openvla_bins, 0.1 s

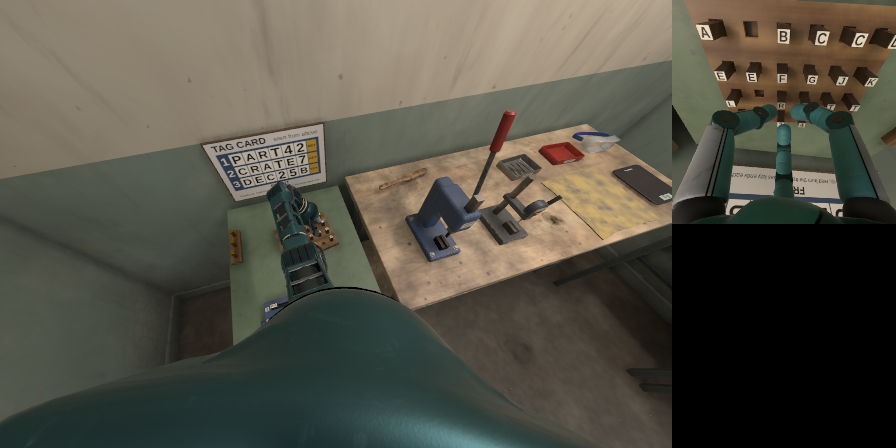R -122 2 907, -9 38 92, -100 -6 -8, 20, tips 0 -18 152, 16 9 152, -16 9 152. Base. Camera 844, 0 -54 -84

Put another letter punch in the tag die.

128 129 130 129 128 129 34 128 128 128 128 128 128 128 128 128 128 128 128
